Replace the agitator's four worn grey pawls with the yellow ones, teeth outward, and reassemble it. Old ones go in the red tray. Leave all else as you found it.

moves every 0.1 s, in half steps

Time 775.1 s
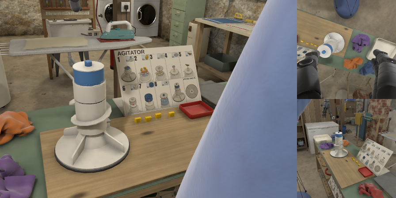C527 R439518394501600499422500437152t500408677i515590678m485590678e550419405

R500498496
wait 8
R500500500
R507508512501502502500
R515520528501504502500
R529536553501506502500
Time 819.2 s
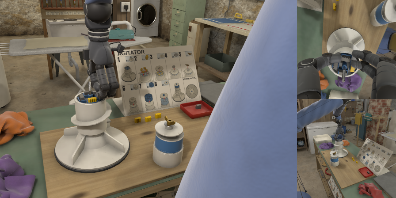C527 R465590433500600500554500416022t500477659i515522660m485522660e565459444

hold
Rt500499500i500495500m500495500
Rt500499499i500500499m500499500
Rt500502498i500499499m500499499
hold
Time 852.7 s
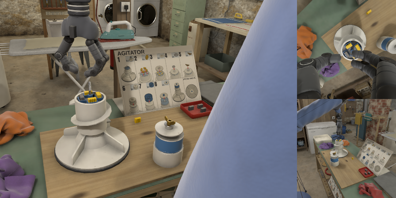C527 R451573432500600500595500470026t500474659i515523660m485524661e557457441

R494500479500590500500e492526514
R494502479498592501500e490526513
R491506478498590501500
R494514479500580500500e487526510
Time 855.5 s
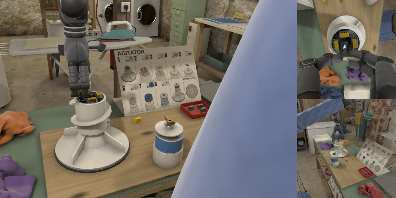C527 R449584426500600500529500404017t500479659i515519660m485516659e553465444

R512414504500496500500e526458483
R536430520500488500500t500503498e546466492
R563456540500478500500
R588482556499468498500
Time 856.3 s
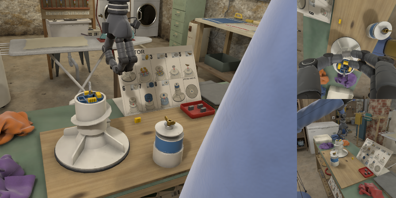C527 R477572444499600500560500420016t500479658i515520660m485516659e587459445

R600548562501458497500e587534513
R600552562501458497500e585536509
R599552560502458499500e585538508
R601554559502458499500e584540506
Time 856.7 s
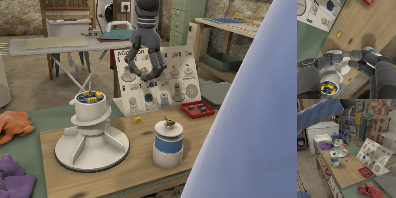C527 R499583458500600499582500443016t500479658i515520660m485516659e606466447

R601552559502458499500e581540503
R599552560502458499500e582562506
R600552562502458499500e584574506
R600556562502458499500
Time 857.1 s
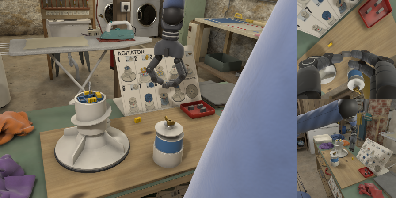C527 R520595472499600499596500472016t500479658i515520660m485516659e625478448

R601556561504456499500
R599552560504458499500e573568495
R599552560501458497500
R596556559501460497500
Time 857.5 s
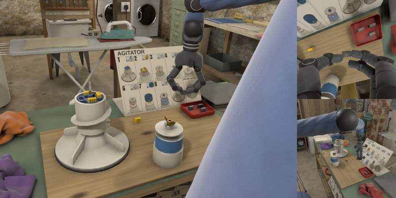C527 R545609487500600499600501508016t500479658i515520660m485516659e641491446

R583556553504464499500e550560491
R564566537504472499500e535560497
R544570524502482499500e516548502
R519560510502492499500e503542507
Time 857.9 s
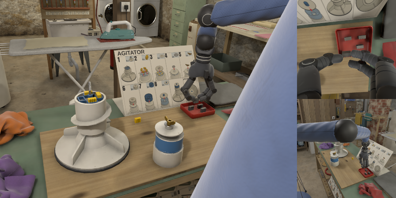C527 R560624496500600499596500529016t500479658i515520660m485516659e648502445

R505544502e502538506
R499520498e501526504
Re501514502
hold
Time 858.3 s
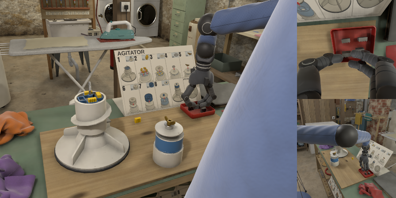C527 R560630497500600499596500529016t500479658i515520660m485516659e649507446

hold
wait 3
R499496496
hold
hold
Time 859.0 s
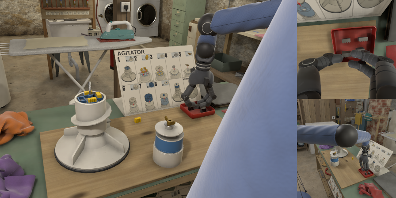C527 R560630497500600500596500529016t500479658i515520660m485516659e649507446

R499508498
R501520497
R503526497t500503499i500494497
R503522497t500502499i500496498
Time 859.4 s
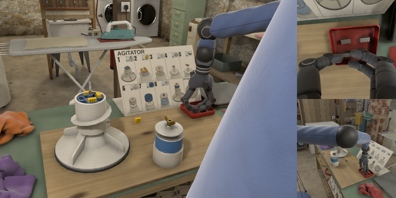C527 R560635497500600499596500529016t500479659i515520660m485516659e648508446

R501510497t500501500i500499499
Rt500499500i500501500m500501500
Rt500498500i500503500m500503500
Rt500496500i500504500m500504500
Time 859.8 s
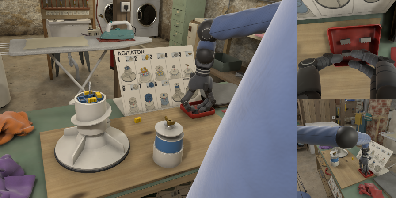C527 R560636497500600500596500529019t500478659i515521660m485517659e648509446

Rm500506501
Rm500505501
hold
R499494498
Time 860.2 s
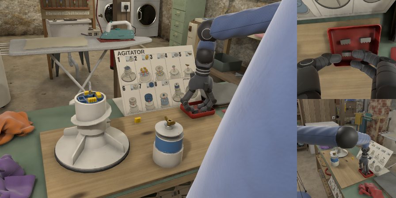C527 R561636497500600500596500529025t500475659i515523660m485522660e648509446

R499476496
R494456496
R474450489m500501500
R451456480
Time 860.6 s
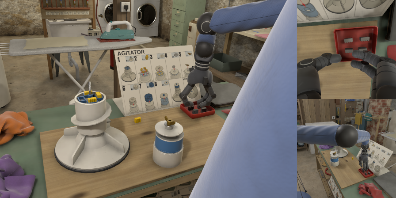C527 R557628496500600500596500529026t500475659i515524660m485523660e648507446

R419474469
R395490462
R383496458
R382496456e405486531
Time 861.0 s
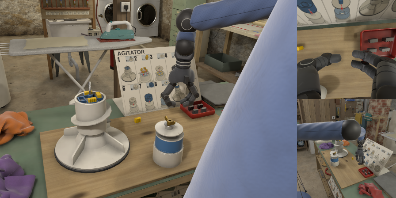C527 R535626488501600500596499529026t500475659i515524660m485523660e633504452

R381496454e401488528
R381494454e404492525
R381496454e399498522
R384498457e400498518
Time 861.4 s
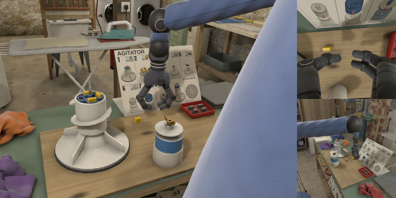C527 R509626479501600500596499529026t500475659i515524660m485523660e611501458

R402506463e413504513
R424514472e433510509
R457524483e460518507
R481530490e481522505
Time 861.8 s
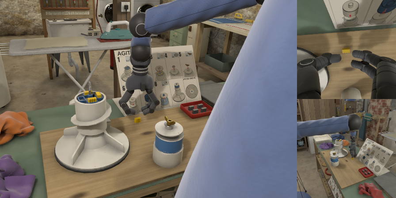C527 R495630474501600500596499529026t500475659i515524660m485523660e595502460

R498520494
R499504496
hold
hold
hold
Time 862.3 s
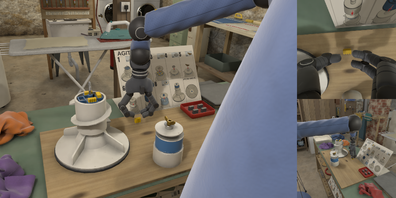C527 R495633474500600500596500529026t500475659i515524660m485523660e594503460

hold
R502498499
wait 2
R501496497
hold
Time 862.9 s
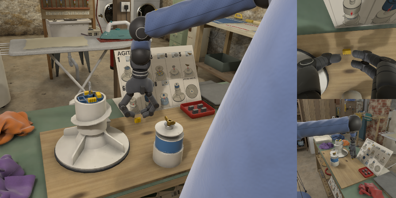C527 R495633474500600500596500529026t500475659i515524660m485523660e594504460

hold
R501508497
R501518497500502500500
R501520497
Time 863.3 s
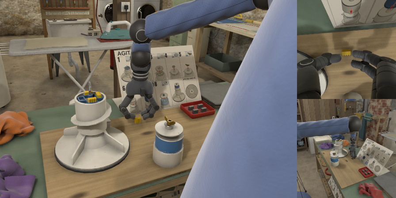C527 R495636474500600499596500529026t500475659i515524660m485523660e594505460

R501514497t500505500i500496500m500496500
R500506496i500495500m500495500
Rt500505500i500495500
Rt500504500i500495500m500495500
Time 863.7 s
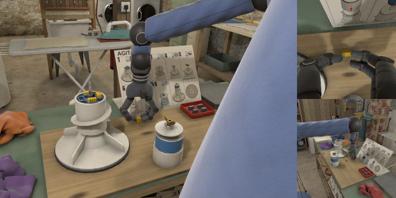C527 R495637474500600499596500529018t500479659i515520661m485519660e594506460

R499496498t500499499i500499499m500501500
Rt500500498i500497498m500500499
Rt500501498m500500499
Rt500503499i500497499m500498500
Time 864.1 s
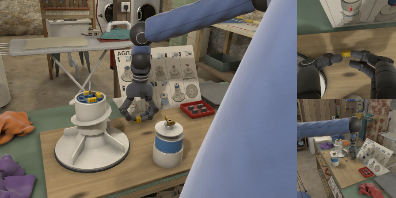C527 R495637474500600499596500529018t500478658i515519660m485518659e594506460

R499494498m500498500
R499474498
R499450496500504500500t500503499i500496499
R493424488500512500500m500499500
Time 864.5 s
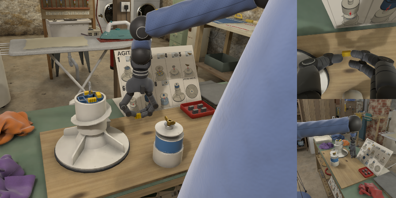C527 R495632474500600499596500528017t500479659i515520661m485517659e595504460

R484408481500524500500e502460493
R469394465500542500500e488454492
R456390453500558500500e476456492
R452388448499568498500e469460493
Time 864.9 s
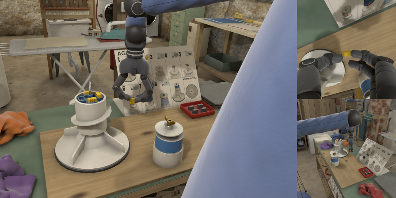C527 R489611467499600500600501499016t500479659i515520661m485516659e594494458

R449386447499572498500t500503499i500495498m500499500e462458491
R450390444497570499500e461458489
R448388445498570501500e456454487
R445390442498572501500e451452485
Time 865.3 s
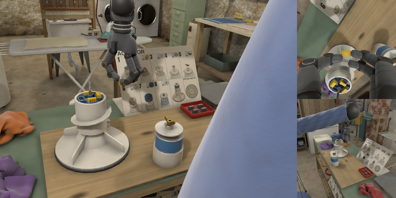C527 R477585455499600500582501442016t500479659i515520661m485515659e587484456

R441398437497570499500e443450481
R430418426497564499500e429424468
R420440416499558498500e418396450
R415466409500550500500e409392439
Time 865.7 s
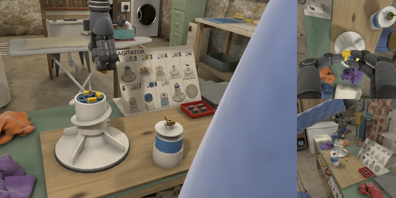C527 R462569439500600501547501412016t500479659i515520661m485515659e572466448

R418492412498540501500e413434453
R439518432498528501500e430490480
R459540456498518501500e451524502
R479554478499510503500e471538514
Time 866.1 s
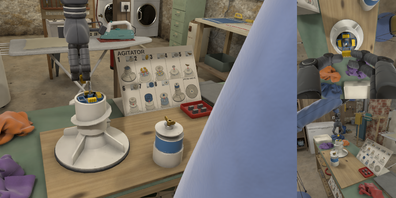C527 R450575427501600500529500404016t500479659i515520661m485515659e555459441

R492558490e486540518
R500554494e491538516
R500544494e492532514
R498524494
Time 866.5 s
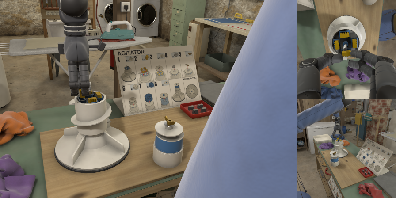C527 R449586426500600500528500404016t500479659i515520661m485515659e553466444

hold
R501498497
hold
hold
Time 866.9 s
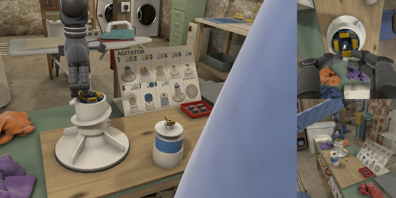C527 R449586426500600500528500404016t500479659i515520661m485515659e553466445

R499502496500498500500
R496506495500496500500
R497508497
R499508496
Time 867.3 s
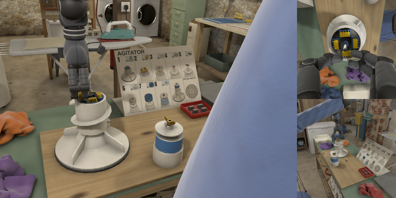C527 R449588426500600500530500405016t500479659i515520661m485515659e552467445

R499508498
R499508498
R499504498
hold
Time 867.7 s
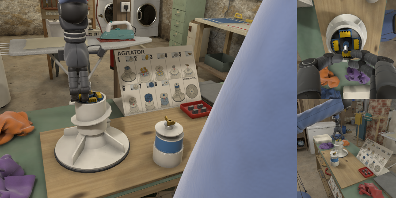C527 R449590426500600500530500405016t500479659i515520661m485515659e551468445

hold
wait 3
R499498496
hold
hold
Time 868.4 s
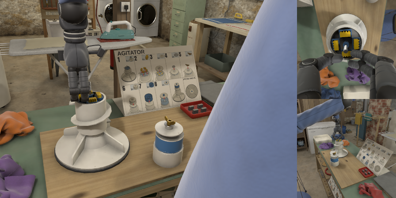C527 R449590426500600500530500405016t500479659i515519661m485515659e551468445

hold
Rt500501499i500498499
Rt500499500i500501500
Rt500498500i500502500m500502500
Rt500497500i500504500m500504500
Rt500496500i500505500m500507500
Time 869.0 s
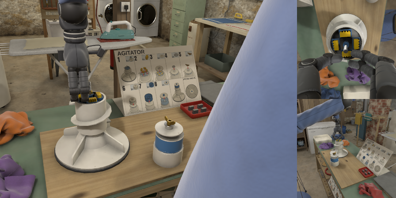C527 R449590426500600500530500405018t500478659i515520661m485516659e551469445

Ri500503500m500506501
Rm500505501
Ri500500499
hold
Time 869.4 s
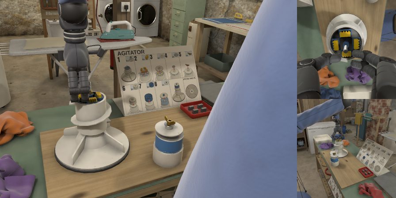C527 R449590426500600500530500405026t500474659i515524661m485523660e551469445

hold
R500482496t500501500
R500458496
R505434496500498500500
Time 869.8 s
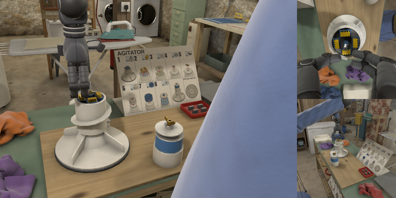C527 R449584426499600500530500405026t500475659i515524660m485523660e552467445

R509418496500496500500t500499500i500501500m500502500e521456483
R536432492500492500500t500490500i500510500m500510500
R567456491501484497500t500486506i500518511m500518511
R601484488499478498500t500480515i500524518m500524518
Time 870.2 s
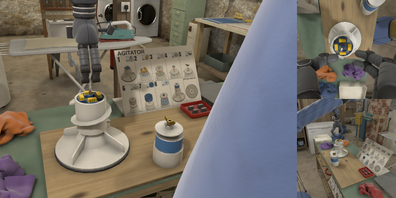C527 R459572425500600500539501408048t500465662i515536666m485535666e562458443

R620498487500474500500t500474516i500522514m500522514
R628512486500470500500t500474511i500522508m500522508e615508515
R627520484499468498500m500515502e611512510
R624526481499466496500e611522510
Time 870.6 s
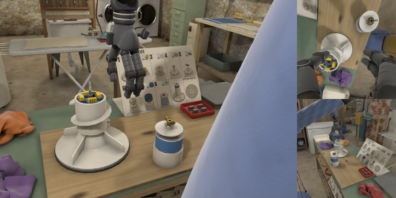C527 R487576423499600500559501419101t500437677i515561678m485560678e587459445

R625532483499466496500e613532509
R625532483499468498500e618538505
R627534484499468498500e620542500
R606544486501472497500
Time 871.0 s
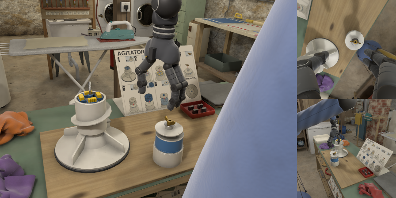C527 R514583420499600500576501436104t500436676i515562678m485562678e613466446

R579558488501478497500
R544562491499486498500
R517554495
R505532496e498518505
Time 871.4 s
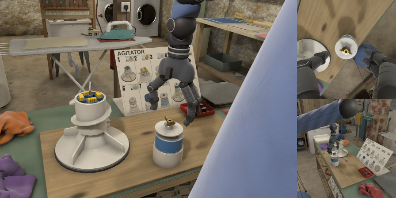C527 R522596419500600499582500442104t500436676i515562678m485562678e621476448

R500510496
R500498496
R501496497
hold
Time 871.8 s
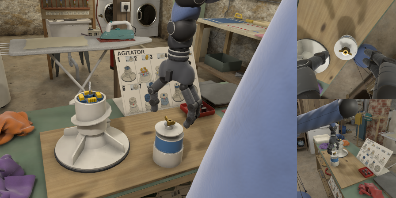C527 R522597419500600500582500442104t500436676i515562678m485562678e621476448

hold
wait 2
R499498498
hold
hold
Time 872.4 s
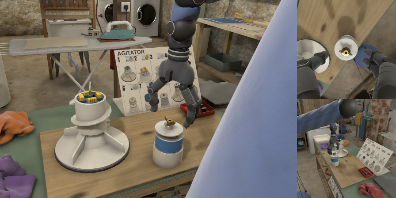C527 R522597419500600500582500442104t500436676i515562678m485562678e621476448

R499514496
R499532498
R501544497
R499544498
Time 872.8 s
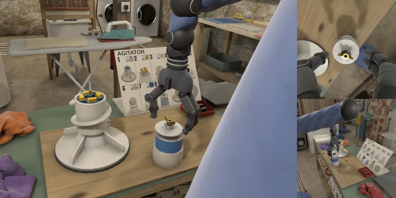C527 R522604419500600499582500442104t500436676i515562678m485562678e619480450

R499536498
R501524497t500507500i500496500m500495500
R500512496t500515500i500488500m500487500e501506502
hold
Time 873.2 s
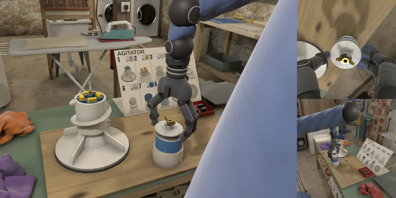C527 R522609419500600500582500442088t500445676i515556678m485555678e617483451

Rt500508500i500488500m500487499
Rt500494500i500501500m500500501
Rt500497500i500499500m500500501
Rt500503500i500498500m500499501
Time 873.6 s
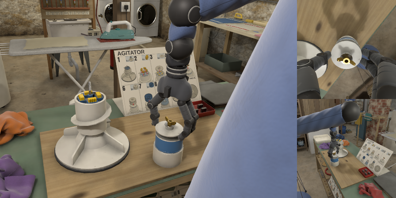C527 R522609419500600500582500442086t500444677i515553678m485552678e617482451

Rt500509500i500492500m500492500
Rm500492499
Rt500507499i500491499m500492499
Rt500508499
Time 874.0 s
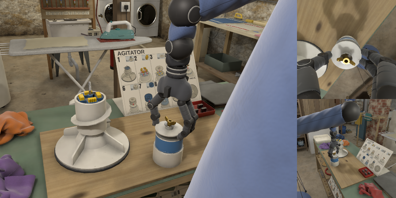C527 R522609419500600500582500442080t500446677i515550678m485549678e617482451

hold
R499494498
R499478498
R499458496
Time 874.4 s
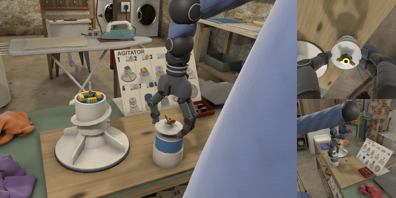C527 R522607419499600500582500442080t500446676i515549678m485548678e618482451

R492436497
R478422500e502460484
R453418506e473452485
R428426509e447452491
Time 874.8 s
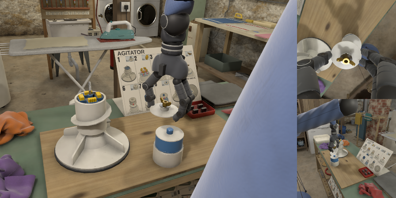C527 R515591420499600500582500442080t500446676i515549678m485548678e616473448

R410434512e431456495
R406440513e427460494
R404440512
R404442512
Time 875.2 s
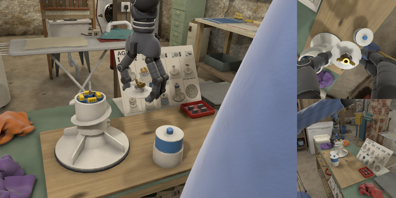C527 R495578424500600499581500442080t500446676i515549678m485548678e599463446

R402450513
R397458512e411474488
R393472512e405480488
R393484512e406492490
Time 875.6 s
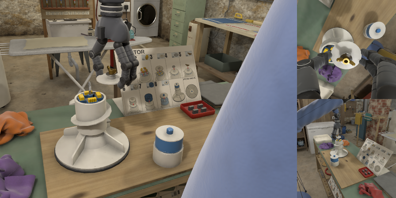C527 R472571427500600499581499442080t500446676i515549678m485548678e579456444

R406494513
R425498510503500501500
R453508506
R477516501
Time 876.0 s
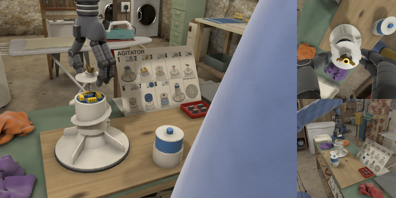C527 R458572429501600500582499442080t500446676i515549678m485548678e564457442

R493512498
hold
hold
R499498496
